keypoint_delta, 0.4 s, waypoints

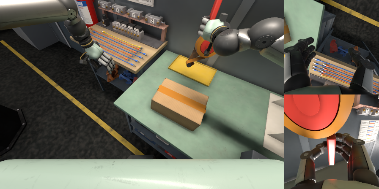R 307 239 553, 19 18 97, -98 5 18, 16, tips 0 -18 145, 23 17 146, 0 16 146, -23 14 146. L -222 442 493, 20 98 2, -92 18 35, 92, tips 0 56 145, 23 -54 146, 0 -54 146, -23 -54 147. Base. Head 0 55. Camera 619, 0 82 57, 100 0 0

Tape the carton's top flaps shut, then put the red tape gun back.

R556536469526522482557521484t500531484i500476489m500482492r500484493 L499500500497501502505500499t500502501i500500501m500500501r500501500 B500500500 E501502
